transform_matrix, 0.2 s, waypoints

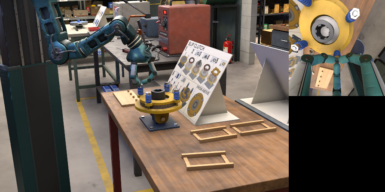R 374 240 151, 0 0 -100, -60 -80 0, 11, tips 0 -14 138, 12 7 138, -11 7 138. Base. Camera 1456 -641 529, -74 61 -29, 65 76 -4
matrix: 0.801 -0.598 -0.003 0.374 -0.598 -0.801 -0.001 0.240 -0.002 0.002 -1.000 0.151; gripper: 0.011; thumb: 0.000 -0.014 0.138; index: 0.012 0.007 0.138; middle: -0.011 0.007 0.138
base: 0.000 0.000 0.000

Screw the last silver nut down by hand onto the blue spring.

matrix: 0.978 -0.209 -0.002 0.374 -0.209 -0.978 -0.001 0.240 -0.002 0.002 -1.000 0.152; index: 0.012 0.006 0.137; middle: -0.012 0.007 0.138
